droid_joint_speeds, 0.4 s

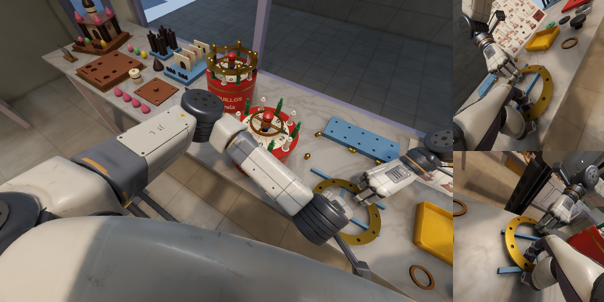R joints 91 68 -116 94 127 -79 -116, 400 -346 20, -2 3 -100, -64 76 3, 21, tips 15 29 124, 24 64 125, 7 65 125, -10 40 58, -21 39 53. L joints 72 -9 -105 110 31 -75 79, 293 -219 21, 2 -2 -100, -65 76 -3, 21, tips 15 -29 124, 24 -65 125, 6 -64 125, -10 -40 58, -21 -40 52. Torso joints 633. Camera 118 18 551, 53 14 -84, 26 -97 0

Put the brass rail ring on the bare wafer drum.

[0.06, 0.03, 0.02, 0.05, 0.00, -0.05, 0.05, 0.94, 0.000, 0.000, 0.000, 0.000, 0.000, 0.000, 0.000, 0.000, 0.000, 0.001, 0.003, -0.004, -0.002, 0.004, -0.003, -0.02, 0.02, 0.10, 0.04, 0.03, -0.07, -0.07, 0.94, 0.000, 0.000, 0.000, 0.000, 0.000, 0.000, 0.000, 0.000, 0.000, -0.002, -0.006, -0.004, -0.002, -0.004, -0.001, 0.001]
